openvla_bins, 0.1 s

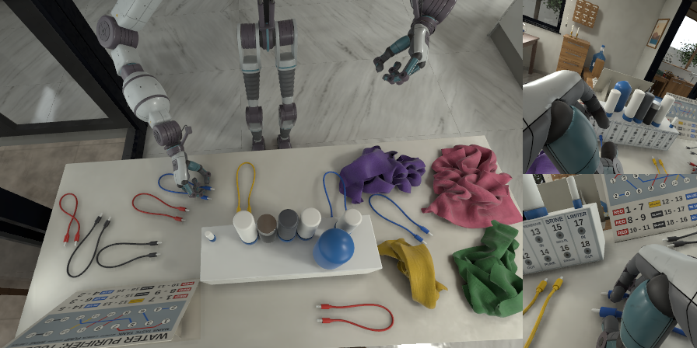R -210 53 1053, 70 53 48, -25 81 -53, 12, tips 24 36 133, 26 81 135, 9 54 93. L 345 -286 796, -74 52 42, -23 -78 58, 12, tips 24 -36 133, 26 -81 135, 9 -55 93. Base. Camera 970, -5 -43 -90

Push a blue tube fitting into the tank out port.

128 128 130 128 127 126 25 128 128 128 128 128 128 128 128 128 128 128 128 128 128 128 25 128 128 128 128 128 128 128 128 128 128 128 128
